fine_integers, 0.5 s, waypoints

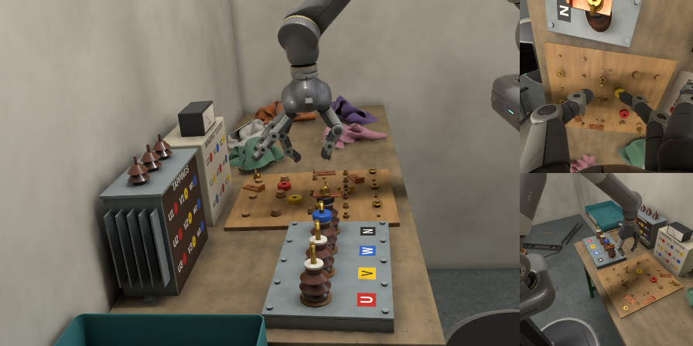R 600 68 167, -1 -1 -100, 100 4 -1, 45, tips 0 -35 176, 30 124 157, 0 33 178, -30 124 157. Camera 546 1253 573, 14 -93 -35, -99 -11 -10
59986,6765,16709,-21714,-22693,168,4527,0,-3518,17558,3034,12449,15724,0,3339,17772,-3034,12428,15674

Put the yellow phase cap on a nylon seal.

65114,504,7214,-22329,-22238,30,4552,0,-3528,17550,3034,12446,15738,0,3293,17763,-3034,12434,15666
